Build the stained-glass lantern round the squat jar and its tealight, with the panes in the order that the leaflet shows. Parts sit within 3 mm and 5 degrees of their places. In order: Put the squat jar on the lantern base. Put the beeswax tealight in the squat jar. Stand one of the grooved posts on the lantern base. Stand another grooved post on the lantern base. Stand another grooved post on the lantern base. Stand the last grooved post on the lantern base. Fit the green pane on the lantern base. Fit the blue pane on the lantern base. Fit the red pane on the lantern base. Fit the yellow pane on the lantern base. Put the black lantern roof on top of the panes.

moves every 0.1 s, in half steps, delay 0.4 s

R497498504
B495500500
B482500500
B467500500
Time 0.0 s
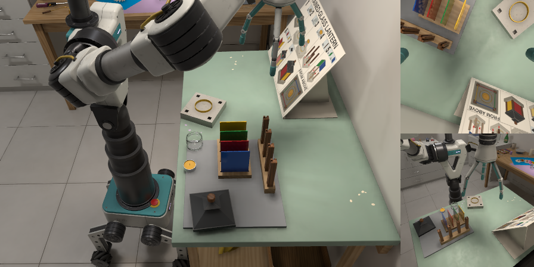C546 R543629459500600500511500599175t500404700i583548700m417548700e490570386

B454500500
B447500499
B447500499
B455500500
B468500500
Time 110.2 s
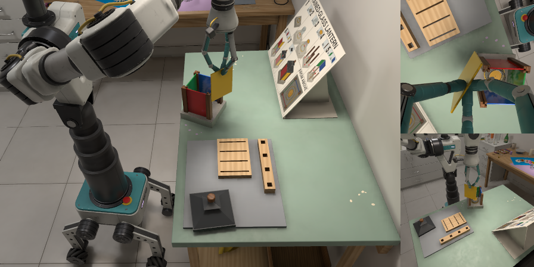C546 R506644469498600501433498574000t500493699i504502699m496502699e460572391

R492530520501466502500i478481487
R496538509500480500500
R497534504
R496520502e502508495
R496510502e499500498
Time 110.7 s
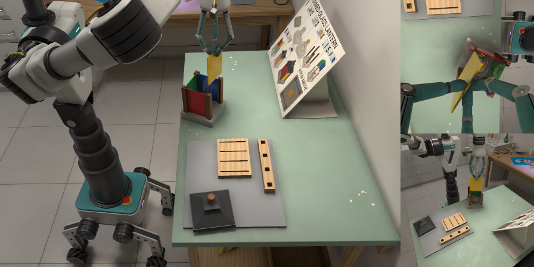C546 R503642479497600502414496550000t500493699i504502699m496502699e464574397

Re499500498
Rm522480486
hold
hold
R499500503
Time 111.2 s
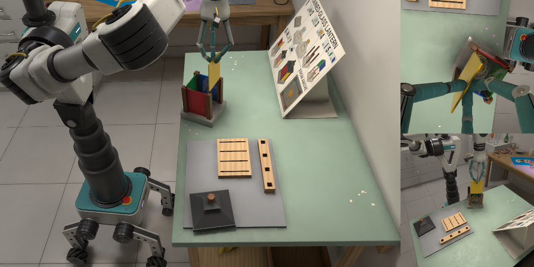C546 R502648479497600501411496545000t500492699i504502699m496502699e465576396

R497506504
R497510504
R497516504i479480487m521480486
R499530503
R499548503
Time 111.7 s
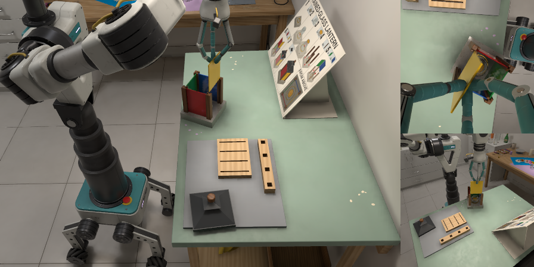C546 R502648479497600502411496545000t500492699i504502699m496502699e465576396

R498566501e513530496
R499578503e512530492
R496584502
R496584502
R498570501
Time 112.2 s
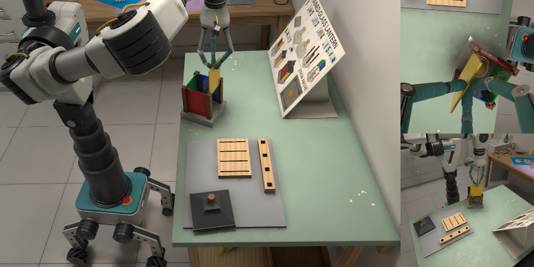C546 R503657480497600501411496545000t500492699i504502699m496502699e467580395

R499552503
R499532503
R497522504
Ri480481487m520480487
hold
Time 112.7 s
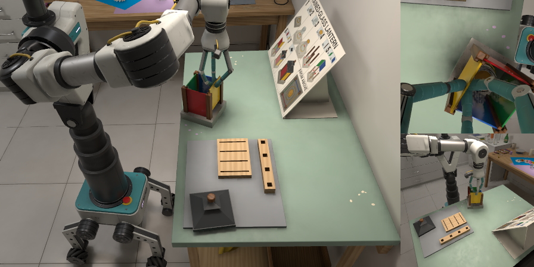C546 R503674479496600501411496545000t500492699i504502699m496502699e470588395

hold
Rt500512496i490490495m510489495
Rt500501500i500500501m501500500
Rt500499500i501501500m499501500
Rt500499500i501501500m499501500
Rt500498499i502500499m498500499
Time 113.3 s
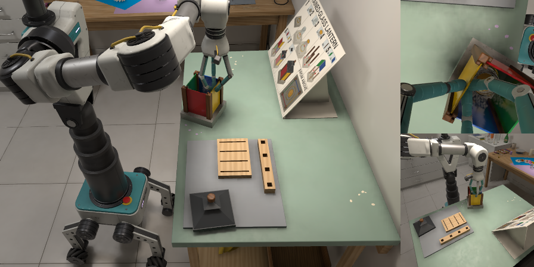C546 R503676480497600502411496545001t500491700i505503700m495503700e471589395

Rt500498500i502500500m498500500
Rt500491500i510505500m490505500
Rt500486500i514508500m485508500
Rt500489500m488507500
Rt500496500i506504500
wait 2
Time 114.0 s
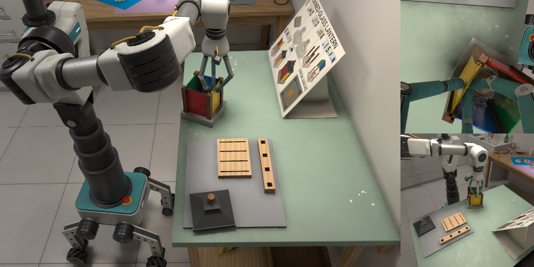C546 R503677480497600502411496545015t500484699i511506699m489506699e471590395

R498492501
R498482501e495488498
R498460496
R496434488
R495428462
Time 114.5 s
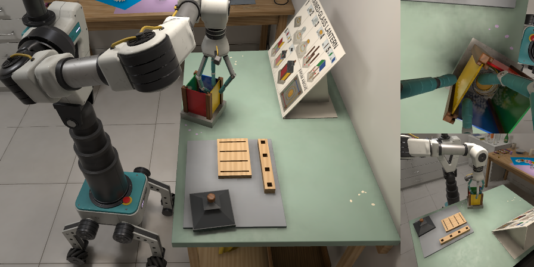C546 R503677480497600501411496545034t500477699i520512699m480511699e471589395

R494444425e461478435
R495472395
R493494378499500498500
R494508376
R492514377e442522406
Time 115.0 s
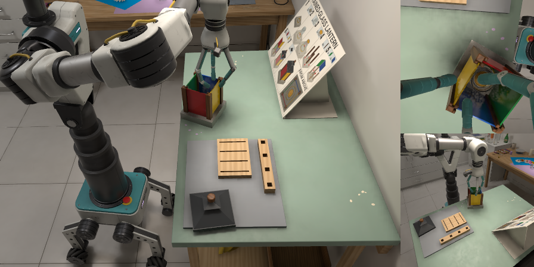C546 R502666475497600502411497545034t500477699i520512699m480512699e466584389

R494514376497500499500
R492512377
R493512378
R493514378497500499500e430534423
R494514376e426532427
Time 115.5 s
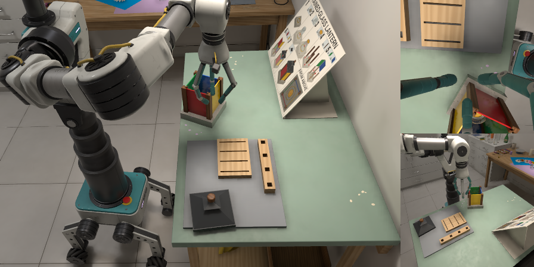C546 R501666448498600502411497545034t500477699i520512699m480512699e453587367

R494512376e425528435
R494512376e425532439
R492512377497500499500e426534445
R492514377e426536450
R492514377e428538455
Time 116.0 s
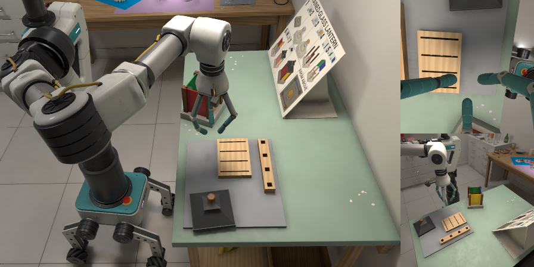C546 R500669420499600501411498545034t500477699i520512699m480512699e437594350

R495520386498500496500e437534464
R495534404
R496544433
R497542463
R498530487
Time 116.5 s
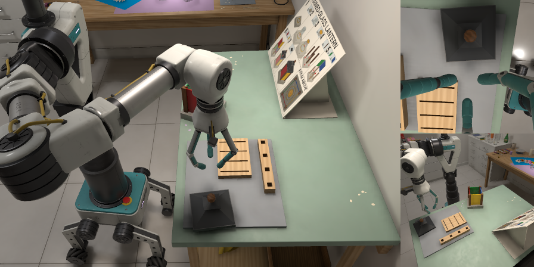C546 R499673392499600501411499545034t500477699i520512699m480512699e421602340

hold
hold
hold
R499504503t500498500i502501500m498501500
R499512503
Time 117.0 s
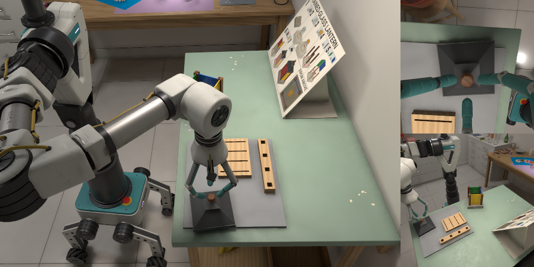C546 R499681380500600501410500545034t500477699i520512699m480512699e417606337

R499524503
R499530503
R496528502
R496522502
hold
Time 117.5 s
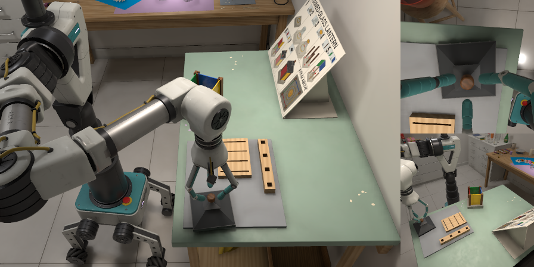C546 R499684380500600500410500545038t500475699i522513699m478512699e417607337

hold
R499498503
hold
hold
Rt500506501i490494498m510494498
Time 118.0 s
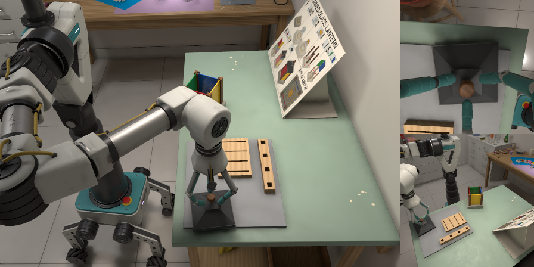C546 R499689380500600500410500545038t500475699i522513699m478513699e417609337

Rt500509500i489494497m511494497
Rt500509499i489494497m511494497
Rt500511498i489494496m511494496
Rt500511498i489494496m511494496
Rt500511497
hold
Rt500509497
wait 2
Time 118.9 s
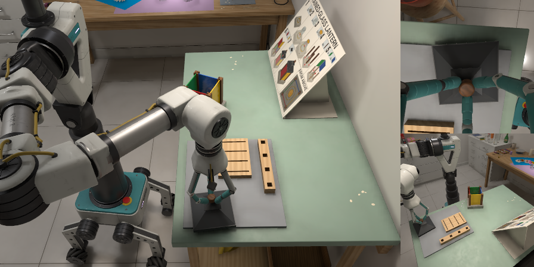C546 R499689380500600500410500545017t500485699i512508697m487508697e417609337

R497486504
R498470505
R499440512
R497416521498502501500e505472506
R495404549498508501500e515460513
R494408577500512500500e528456520
R493426602500516500500e540454527
R491444616500518500500e550458533
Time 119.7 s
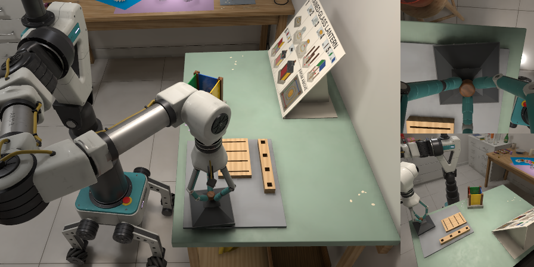C546 R499683381500600500411500545017t500485699i512508697m487508697e418606337

R490454623501518502500e555458538
R491460625501520502500e557458543
R491460625500520500500e558454549
R490462628500520500500e558454554
R490462628502520499500e556454559
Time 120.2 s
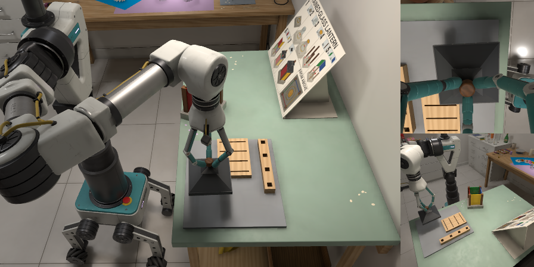C546 R498666399501600500416501554017t500485699i512508697m487508697e427596344

R490462628503520501500e556456564
R491462625502520499500e555456569
R491460625500518500500e553454574
R489460626500518500500e549454581
R489462626500520500500e545454585
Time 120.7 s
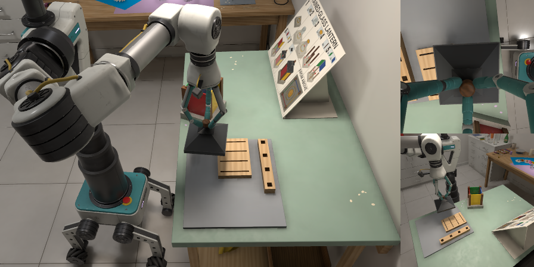C546 R496658427501600499425501566017t500485699i512508697m487508697e441585357

R489462626503520501500e541460587
R489462626502520499500e537460591
R489466626502520499500e534464595
R490476623502520499500e530468597
R494508604502516499500e531488581
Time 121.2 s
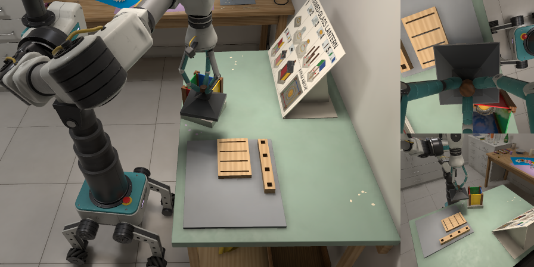C546 R494649458500600499437501578017t500485699i512508697m487508697e453573377

R495542576502512499500e531508558
R496554542e523516529
R496544518
R496522504
R496510500
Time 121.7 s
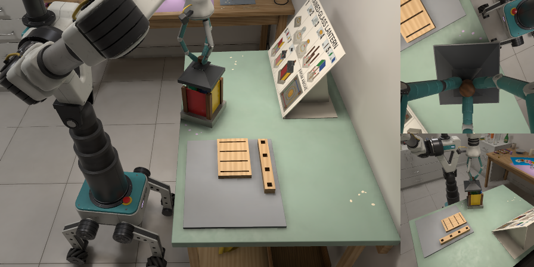C546 R493647481501600499447501585017t500485699i512508697m487508697e460568397

hold
hold
hold
R499500503500498500500
R500502500
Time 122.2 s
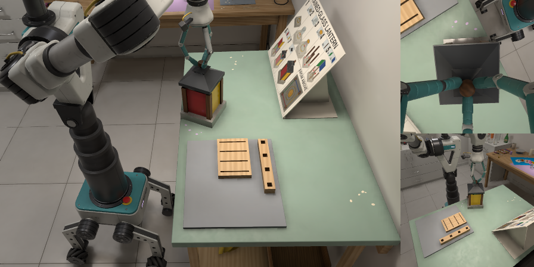C546 R493654484501600500449500586017t500485699i512508697m487508697e462570398

R500506500
R498510501
R497512504
R497512504
R499512503
R498512501
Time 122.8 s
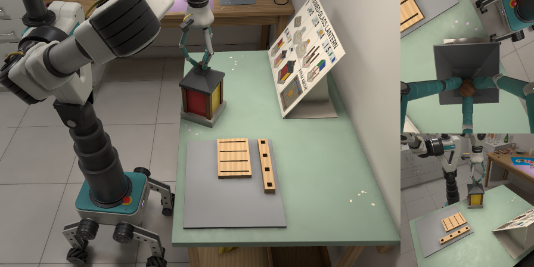C546 R493655484501600500448500586017t500485699i512508697m487508697e462570398

hold
hold
R497500504
hold
hold
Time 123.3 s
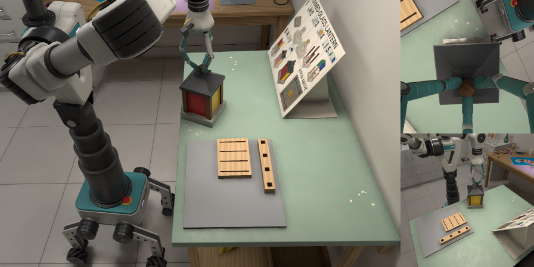C546 R493659484501600500448500586017t500485699i512508697m487508697e463572398

hold
Rt500506498i492495497m508495497
Rt500502499i497498499m503498499
Rt500499500i501500500m499500500
Rt500499500i501501500m499501500
Rt500498500i502501500m498501500
Rt500498500i502501500m498501500
Rt500493500i505503501m495503501
Rt500487500i511506501m489506501
Rt500483500i516509502m484509502
hold
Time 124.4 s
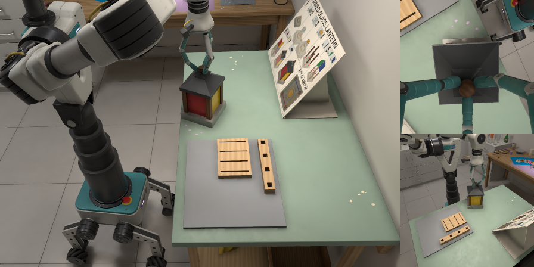C546 R493659484501600500448500586022t500482699i515509697m485509697e463572398

Ri506503501m493503501
Ri502501500
R498496501
R498488501
R498474501
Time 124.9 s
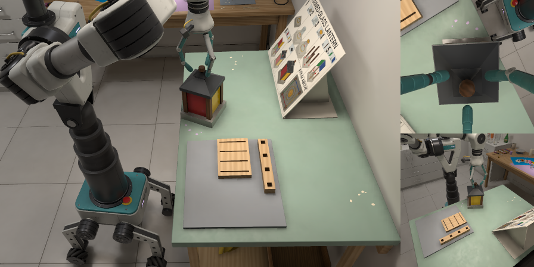C546 R493659484501600500448500586059t500464699i531518699m469518700e463572398

R496452502e487480500
R491430500e482474500
R470422488e470466484
R445426476e461466466
R427444465e457472454
R424464464e461480453
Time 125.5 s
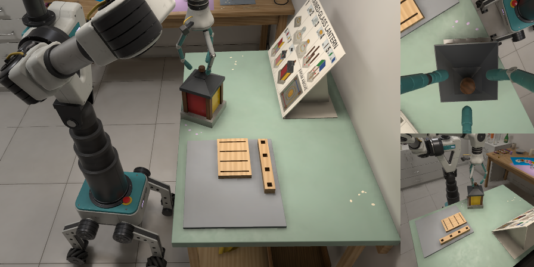C546 R493652484501600500448500586060t500464699i532519699m468518700e461569398

R439482472e470488462
R460488482
R479494493
hold
hold
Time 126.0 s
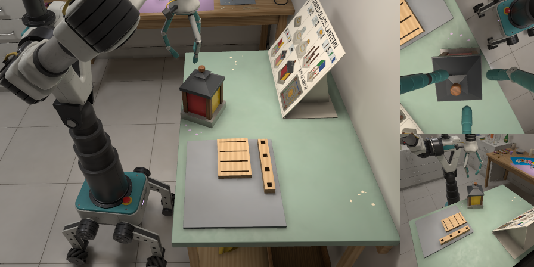C546 R479641477501600501448500586060t500464699i532519699m468518700e452563389

hold
hold
hold
hold
hold
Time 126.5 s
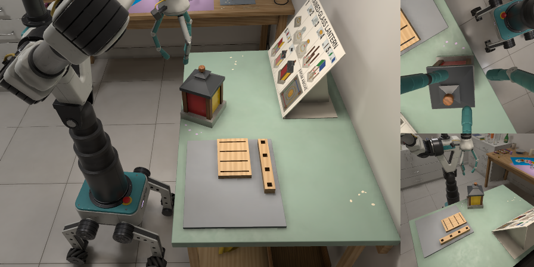C546 R477640475501600500448500586060t500464699i532519699m468518700e451562388

hold
hold
hold
hold
hold
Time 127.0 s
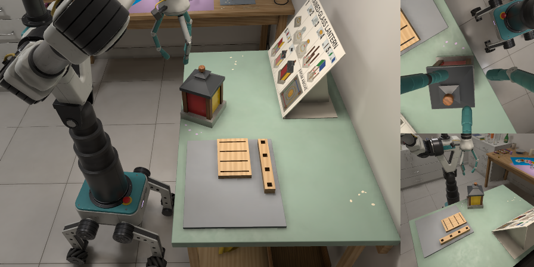C546 R477640475501600500448500586060t500464699i532519699m468518700e451562388

done
